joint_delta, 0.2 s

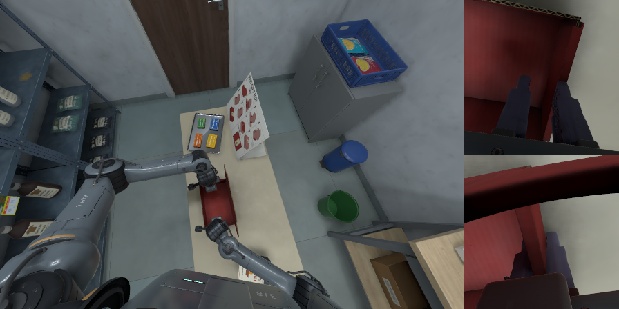R joints -6 7 -71 92 20 -82 120, 149 62 28, -1 1 -100, -94 -35 0, 13. L joints 48 32 -88 96 -70 -37 77, 348 134 82, 1 0 -100, 94 35 1, 26. Torso joints 650. Base. Head 9 69. Camera 215 8 918, 36 5 -93, 15 -99 0

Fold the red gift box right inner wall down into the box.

R498495506479492519500493 L497501499493507507492501 T498 B500500500 E500500
